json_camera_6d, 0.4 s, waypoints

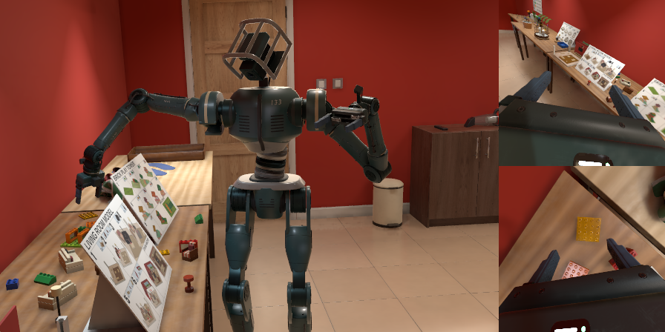R -685 134 2128, -24 88 41, 56 -22 80, 90. L 268 -127 1606, -69 39 -61, -71 -16 69, 110. Base. Camera 672, -4 -97 -22
{"right": {"position": [-0.685, 0.134, 2.128], "rotation": [-0.791, -0.426, 0.439, 0.562, -0.222, 0.797], "gripper": 0.090}, "left": {"position": [0.268, -0.127, 1.606], "rotation": [-0.174, -0.905, -0.387, -0.706, -0.159, 0.690], "gripper": 0.110}, "base": [0.000, 0.000, 0.000]}

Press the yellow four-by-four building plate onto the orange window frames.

{"right": {"position": [-0.697, 0.181, 2.172], "rotation": [-0.624, -0.476, 0.619, 0.761, -0.190, 0.621], "gripper": 0.090}, "left": {"position": [0.268, -0.127, 1.606], "rotation": [-0.174, -0.905, -0.387, -0.706, -0.159, 0.690], "gripper": 0.110}, "base": [0.000, 0.000, 0.000]}
